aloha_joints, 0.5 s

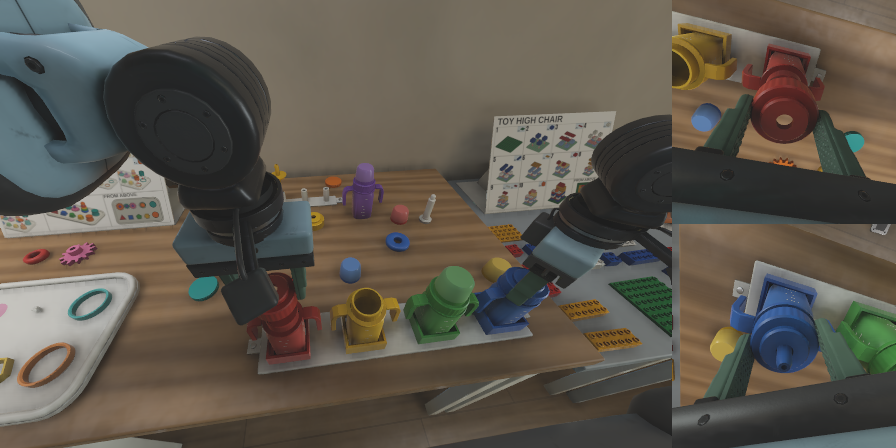R joints 135 77 -91 133 102 -98 -153, 360 -332 982, 1 -1 -100, -50 87 -1, 57. L joints 152 23 -99 119 119 -81 91, 361 50 1039, 1 0 -100, 0 100 0, 57. Torso joints 384. Base. Head -7 43. Camera 205 -10 1291, 72 -9 -68, -12 -99 0
[2.650, 0.403, -1.723, 2.072, 2.073, -1.406, 1.588, 0.52, 2.350, 1.339, -1.597, 2.327, 1.774, -1.712, -2.665, 0.52, 0.384, 0.000, 0.000, 0.000, -0.122, 0.752]

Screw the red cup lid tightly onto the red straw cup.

[2.611, 0.400, -1.756, 2.093, 2.017, -1.370, 1.603, 0.43, 2.356, 1.338, -1.605, 2.329, 1.773, -1.710, -2.135, 0.39, 0.384, 0.000, 0.000, 0.000, -0.122, 0.753]
